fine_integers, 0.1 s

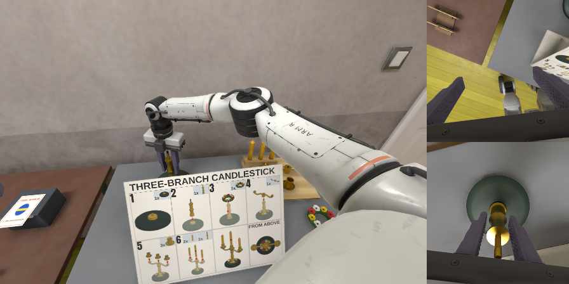R 626 -222 98, 0 0 -100, -78 -62 0, 41. L 470 170 384, 0 0 -100, 0 -100 0, 128. Base. Head -38 37. Camera 139 -53 595, 63 -49 -60, -61 -79 0
62604,-22186,9772,28284,-13671,45,4050,47001,17001,38399,31412,-4,20,12800,0,0,0,-6610,6445

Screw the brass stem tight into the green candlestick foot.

62608,-22178,9672,30589,-6807,15,4050,47002,17010,38373,31413,1,14,12800,7,-4,0,-6584,6441
